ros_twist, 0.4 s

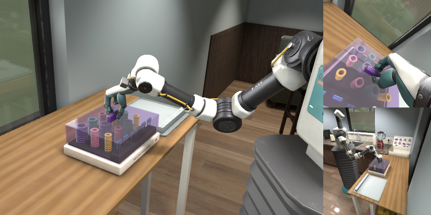R 512 -453 138, 4 -2 -100, 84 -54 4, 11, tips 15 33 124, 23 58 125, 6 59 125, -10 43 56, -22 42 51. Base. Camera 478 521 601, -12 -91 -40, -99 10 7

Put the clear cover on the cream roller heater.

twist: {linear: {x: 0.001, y: -0.001, z: -0.005}, angular: {x: 0.00, y: 0.00, z: 0.00}}
gripper: {position: 0.009}
thumb: {thumb_x: -0.007, thumb_y: -0.054, thumb_z: 0.019}
index: {index_x: 0.005, index_y: 0.029, index_z: 0.010}
middle: {middle_x: 0.002, middle_y: 0.027, middle_z: 0.013}
ring: {ring_x: 0.000, ring_y: 0.000, ring_z: 0.000}
little: {little_x: 0.000, little_y: 0.000, little_z: 0.000}
cmd_vel: {linear: {x: 0.000, y: 0.000}, angular: {z: 0.000}}
